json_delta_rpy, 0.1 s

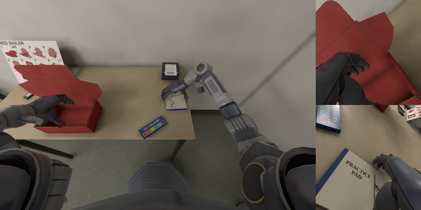R 538 -108 767, 0 2 -100, -3 100 2, 96, tips 15 -29 113, 21 122 114, 4 123 114, -12 124 111, -28 118 91. L 356 397 902, 17 0 -99, -99 1 -17, 80, tips 15 1 125, 21 -94 125, 4 -95 125, -13 -94 122, -27 -95 107. Base. Head 0 55. Camera 105 1 1319, 57 0 -82, 0 -100 0

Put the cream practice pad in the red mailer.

{"right": {"thumb": {"thumb_x": 0.0, "thumb_y": 6.0, "thumb_z": 3.0}, "index": {"index_x": 0.0, "index_y": -4.0, "index_z": 2.0}, "middle": {"middle_x": 0.0, "middle_y": -3.0, "middle_z": 2.0}, "ring": {"ring_x": 0.0, "ring_y": -3.0, "ring_z": 2.0}, "little": {"little_x": 0.0, "little_y": -3.0, "little_z": 2.0}}}
